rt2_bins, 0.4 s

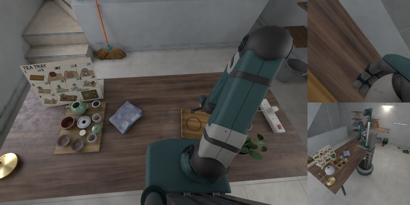R 420 -149 78, -2 -23 -97, 99 -10 0, 36, tips 15 22 124, 21 72 125, 4 72 125. Base. Head 0 60. Camera 7 173 848, 50 0 -87, 0 -100 0

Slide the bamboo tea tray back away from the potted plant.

0 126 129 99 127 128 130 160 128 128 128 128 128 128 128 128 128 128 128 128 128 128
